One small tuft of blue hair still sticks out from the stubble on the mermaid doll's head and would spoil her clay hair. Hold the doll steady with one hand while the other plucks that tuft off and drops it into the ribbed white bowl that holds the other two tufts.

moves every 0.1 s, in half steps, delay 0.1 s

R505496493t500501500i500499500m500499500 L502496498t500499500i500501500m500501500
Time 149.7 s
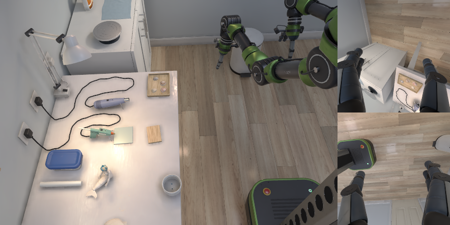C555 R627759520500600500500500600126t500425646i512574647m488574647e669679464 L546780539483588545496545411126t500575645i512426647m488426647e583717447

R498502490504496499500t500509500i500491500m500491500e497508496 L492496491t500491500i500509500m500509500
R485514486508490499500t500512500i500488500m500488500e489516484 L477492484t500488500i500512500m500512500
R468530479516482497500t500511499i500489499m500489499e481540471 L453486472498502502500t500489500i500511500m500511500
R451544472522474498500t500510499i500490499m500490499e471550458 L428480459498504502500t500489500i500511500m500511500
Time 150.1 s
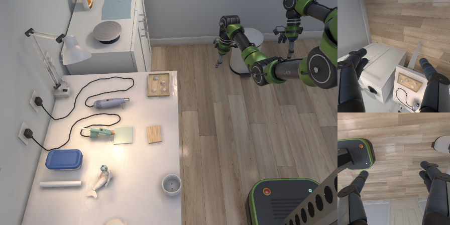C555 R626760519501600502497498600111t500435646i512563647m488563647e668680464 L544779538483588545496545411112t500565646i512436647m488436647e582718446

R439552466528466497500t500511500i500489500m500489500 L410476450497504505500t500489500i500511500m500511500
R435556462530462497500t500512500i500488500m500488500 L401474444499504504500t500489500i500511500m500511500
R434556460532462497500t500512500i500488500m500488500 L400472440499504504500t500489500i500511500m500511500
R436554458532462497500t500512500i500488500m500488500 L402472436499504504500t500489500i500511500m500511500
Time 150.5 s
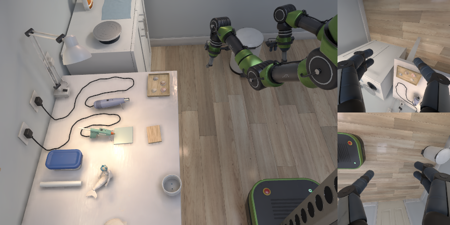C555 R616768515500599516479484597084t500449645i512550647m488550647e663689456 L530776530483588544494544410086t500552646i512449647m488449647e578719443

R438552456532460497500t500512500i500488500m500488500 L404470435499504504500t500489500i500511500m500511500
R440548455532460497500t500512500i500488500m500488500 L406470435499504504500t500499500i500500499m500500499
R443544453530460497500t500512500i500488500m500488500 L407468433t500491499i500507499m500507499
R443542451530460497500t500512500i500488500m500488500 L409468430499502506500t500496500i500504500m500504500
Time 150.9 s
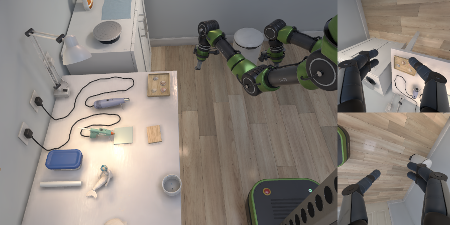C555 R606777509497595532459469586055t500463646i512536647m488536647e659699445 L515772520483588544491543410068t500543646i512458647m488458647e572721438

R445538449530460497500t500512500i500488500m500488500 L411468428501502506500t500495499i500505500m500505500
R446534446530458497500t500512500i500488500m500488500 L413468428501504506500t500492499i500506500m500506500
R448530446530458497500t500512500i500488500m500488500 L413468428501504506500t500482496i500514498m500514498
R450528444530458497500t500503500i500498500m500498500 L415468427501504506500t500501500i500501500m500501500
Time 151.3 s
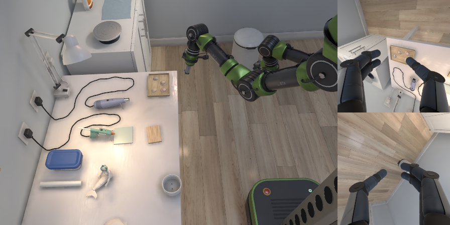C555 R598782503491589544443459571030t500476646i512523647m488523647e658707435 L502768510481588544488543410055t500536645i512464646m488464646e567722433

R452524443530460497500t500509497i500493498m500493498 L418466425501504508500
R452520443530460497500t500504500i500495500m500495500 L420466422503504508500t500510502
R454516443528460497500t500504500i500496500m500496500 L422466422503504508500
R453512441528458497500t500500501 L421466420503504508500
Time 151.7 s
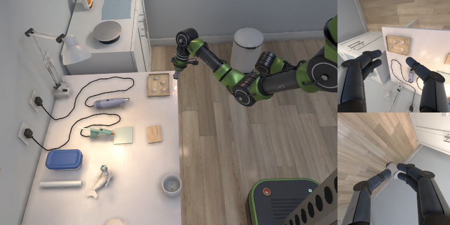C555 R590787494481582555429450550012t500486644i512515646m488515646e658715424 L489763499479587546485543411053t500536645i512466646m488466646e563723428

R455508441528458497500t500511496i500492497m500492497 L423466420502504510500
R455506439530458497500t500500501i500499500m500499500 L425464419502504510500
R455502439530458499500t500506497i500495498m500495498 L427464417502504510500
R455500437528458499500t500495502i500502502m500502502 L429462417502504510500
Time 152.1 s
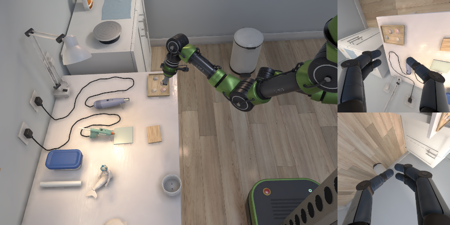C555 R581788484467572561419446521003t500490644i512511645m488511645e660720415 L475757485477585548480544412055t500537645i512465646m488465646e559723422

R454496435528458499500 L431464416502504512500
R454492435528458497500 L433462414502504512500
R456490432528458497500i500501500m500501500 L435464414502504514500
R456486432528458499500 L437462413502506514500
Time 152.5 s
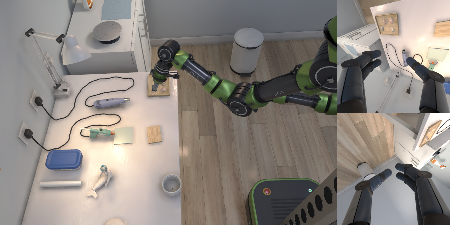C555 R573788474454563562417445494008t500487645i512512647m488512647e663725408 L464752472473583549476543413055t500537645i512465646m488465646e555723417

R456484430528458499500 L439462413502506514500
R457482428528460499500 L440462411502506514500
R455480427528460499500 L440460411501506516500
R457480424528458499500 L442460410501506516500
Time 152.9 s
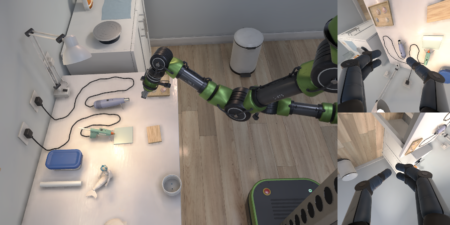C555 R566785464440554559421449467009t500486645i512512646m488512646e667728401 L454746458469580551470543415055t500537645i512465646m488465646e551723411

R455476425530458499500 L444460410501506518500
R456476422530458499500 L446460408501504518500
R456472420528458499500 L448460407499504518500
R458472418528458499500 L450460407499504518500
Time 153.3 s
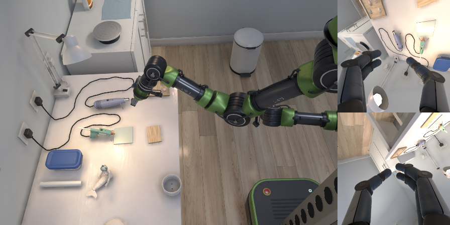C555 R560782453429547553429455445009t500486645i512512646m488512646e670731396 L446741446464577552464540416055t500537645i512465646m488465646e549723405

R457470416528458499500 L452458407499506518500
R457470416530460499500 L454458406499506520500
R459468414530460499500 L456456406497506521500
R458468410530458499500 L458458406497504521500
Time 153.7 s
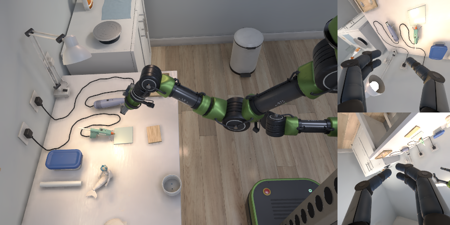C555 R552778440419540543444466425009t500486645i512512646m488512646e672732392 L438735431458574553457536417055t500537645i512465646m488465646e546722399

R460466409528458499500 L460456405498504523500
R460466407528458499500 L462456405496504523500
R460464407530460499500 L464454405496504523500
R462464405530460499500 L465454404496504523500
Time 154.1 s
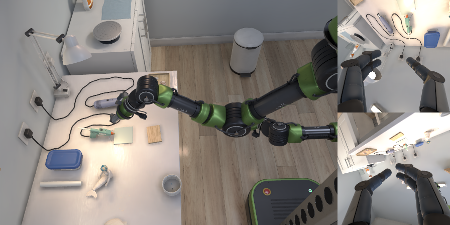C555 R545772424410534527465481408009t500486645i512512646m488512646e674733389 L431727415451569553451528418055t500537645i512465646m488465646e544722393

R463466403531460501500 L467454404496504523500
R463466403531460501500 L469454402494504523500
R465466402533460501500 L471454403494502525500
R465464402532460499500 L473452403494502525500
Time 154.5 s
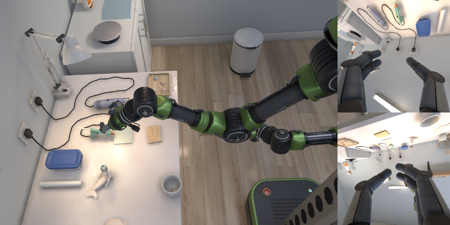C555 R539767408406531513485497401009t500486645i512512646m488512646e674733386 L425720400444564552446519418055t500537645i512465646m488465646e543721387

R467464402532462499500 L475452403494502525500
R469464402532462499500 L477450402494502525500
R472468407531464501500 L481454410494500523500
R476472421526470500500 L485460423493500521500
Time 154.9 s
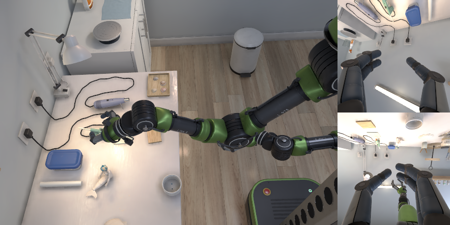C555 R533761393405531499506515401009t500486645i512512646m488512646e673733384 L421713385436558551443509418055t500537645i512465646m488465646e542720380

R483478438520476501500 L490468441495500517500
R488484455516482499500 L494476454496500513500
R493488471510488500500 L497482470497500509500
hold
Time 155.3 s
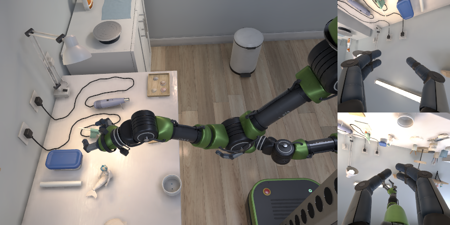C555 R531758383405531491518525405009t500486645i512512646m488512646e672732382 L419708376432554549442502418055t500537645i512465646m488465646e542719376

hold
R502498498
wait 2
R502498500
hold
R504496499 L504498501
L506496501
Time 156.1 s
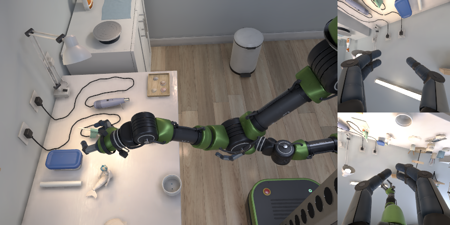C555 R530758381406531489521528406009t500486645i512512646m488512646e671732382 L419707373431553549442500418055t500537645i512465646m488465646e542719375

hold
hold
hold
hold
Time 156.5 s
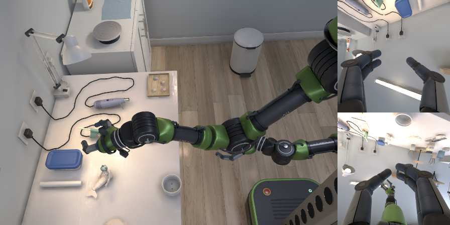C555 R530757381406531489520528406009t500486645i512512646m488512646e672732382 L419707373431553549442500418055t500537645i512465646m488465646e542719375

R502500502 L502500500
R502506502e496504501 L502506500e498506500
R502514502e496514501 L502514500e498514500
R502522500e496524501 L502522500e498524500
R502530500e496532501 L502530502e498532500
R502540500e496540501 L502538502e498542500
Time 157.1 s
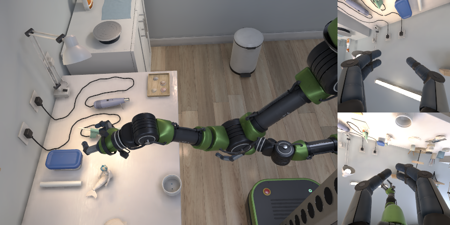C555 R530759381406531489520528406009t500486645i512512646m488512646e672734382 L419708373431553549442500418055t500537645i512465646m488465646e542721375

R502548500e496548501 L502548502e500550500
R502558500e496552501 L504558499e500556500
R502566500e494554499 L504566499e502560502
R502568500e494554499 L504566499e504560501
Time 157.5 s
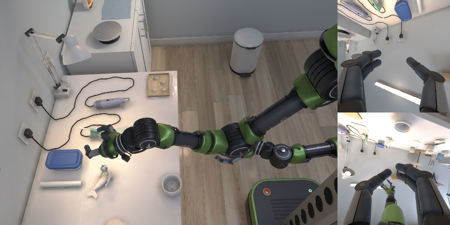C555 R530767381406531489521528406009t500486645i512512646m488512646e671741382 L419716374431553549442500418055t500537645i512465646m488465646e542728375

R502562500e496554501 L502562500e502558502
R502556500e496554501 L502556500e500556500
R502554500e496556501 L502554500e498556500
R502558502e496556501 L502556500e498558500
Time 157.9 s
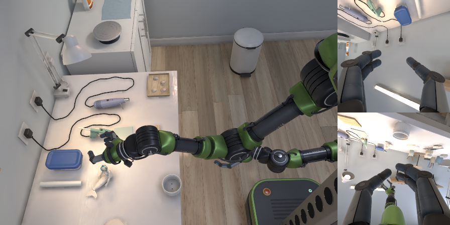C555 R530777381406531489520528406009t500486645i512512646m488512646e671750382 L419727373431553549442500418055t500537645i512465646m488465646e543738375

R502556502e496558501 L502554500e498558500
R502558502e496558501 L502556502e498558500
R502558500e496558501 L502556502e498558500
R502560500e496558501 L502560502e500560500
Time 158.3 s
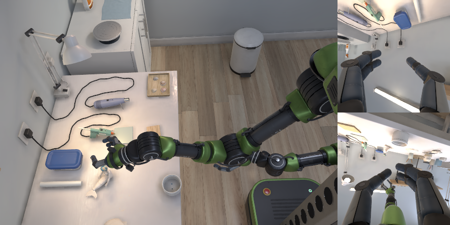C555 R530786381406531489520528406009t500486645i512512646m488512646e671759382 L419736373431553549442500418055t500537645i512465646m488465646e543747375

R502558500e496558501 L502558500e500558500
R502558500e496556501 L502558500e500558500
R502556500e496556501 L502556500e500558500
R502556500e498556500 L504554499e498558500
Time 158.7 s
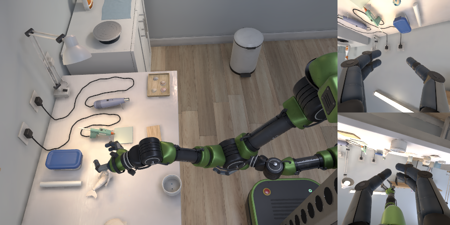C555 R530794381406531489520528406009t500486645i512512646m488512646e671768382 L419744374431553549442500418055t500537645i512465646m488465646e543756375

R502558500e496558501 L504556499e500558500
R502556500e498558500 L502556500e498558500
R502558500e496558501 L502558500e500558500
R502556500e498558500 L502556500e498558500
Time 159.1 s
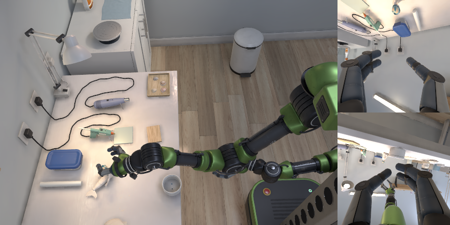C555 R530804381406531489521528406009t500486645i512512646m488512646e671778382 L419753373431553549442500418055t500537645i512465646m488465646e543765375

R502560500e496558501 L502558502e500558500
R502558500e498558500 L502556502e500558500
R502558500e498558500 L502558502e500558500
R502558502e496558501 L502558500e500558500
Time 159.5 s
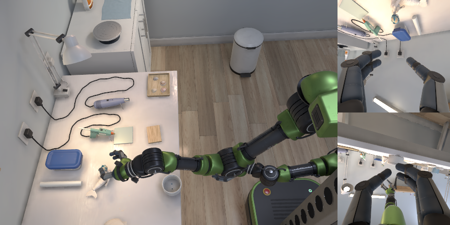C555 R530814381406531489521528406009t500486645i512512646m488512646e671787382 L419764373431553549442500418055t500537645i512465646m488465646e543775375

R502556502e498558500 L502556500e498558500
R502558502e496558501 L502558500e500558500
R502558500e496556501 L502556500e500558500
R502558500e496556501 L502556500e500558500
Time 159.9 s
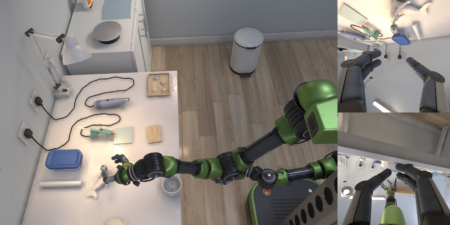C555 R530823381406531489520528406009t500486645i512512646m488512646e671796382 L419773374431553549442500418055t500537645i512465646m488465646e543784375

R502554500e498556500 L502554500e498556500
R502554500e498556500 L502554500e500556500
R502554500e498556500 L502554500e500556500
R502556500e496556501 L502556500e500556500
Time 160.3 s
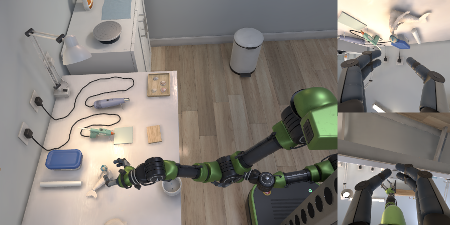C555 R530832381406531489520528406009t500486645i512512646m488512646e671805382 L419782373431553549442500418055t500537645i512465646m488465646e543793375

R502556500e496556501 L502554500e500556500
R502556500e496556501 L502554502e500556500
R502554500e496556501 L502552502e498556500
R500550500e498556500 L502550502e498556500
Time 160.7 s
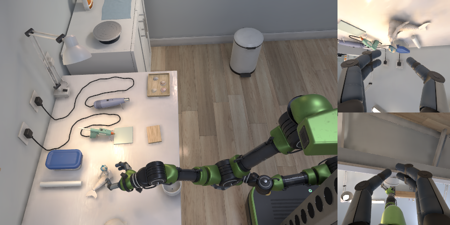C555 R530841381406531489520528406009t500486645i512512646m488512646e671814382 L419791373431553549442500418055t500537645i512465646m488465646e543802375

R500544500e498558500 L502544500e496554499
R502536500e498548500 L502534500e496544499
R502526500e498534500 L502524500e496532501
R502516500e498520500 L502514500e498518500
